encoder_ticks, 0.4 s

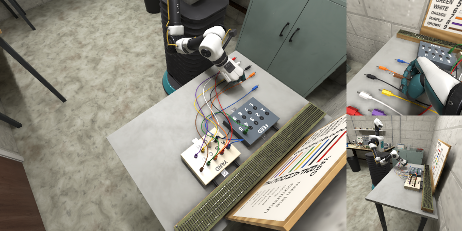R joints 30 22 109 42 -89 26, 562 -238 33, 1 47 -88, 100 -3 0, 0, tips 17 37 106, 19 54 107, 7 44 63, -10 41 57, -22 41 51. Torso joints 270. Base. Camera 829 -791 694, -40 26 -88, 62 78 -5
2391,2298,3287,2522,1039,2342,0,17,37,106,19,54,107,7,44,63,-10,41,57,-22,41,51,270,0,0,2048

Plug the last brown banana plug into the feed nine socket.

2393,2297,3283,2520,1040,2340,0,18,43,103,20,49,105,7,44,63,-10,43,56,-21,41,51,270,0,0,2048
